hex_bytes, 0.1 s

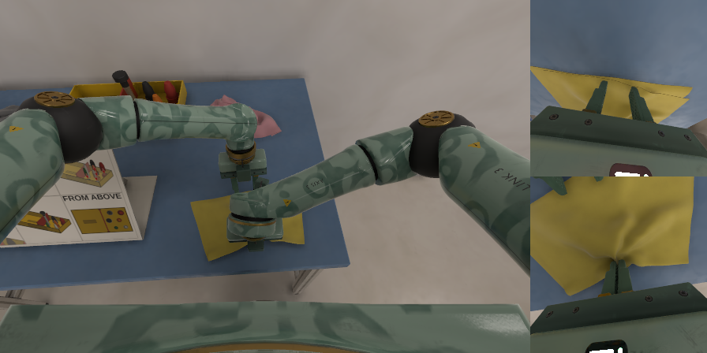R -21 570 193, -1 99 15, 100 0 6, 2. L -51 568 320, 3 97 -24, 99 0 12, 39. Base. Head 0 57. Camera 593, 0 84 54, 100 0 0

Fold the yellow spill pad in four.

800800800800800800FFF800804801800800800A44800800800800800
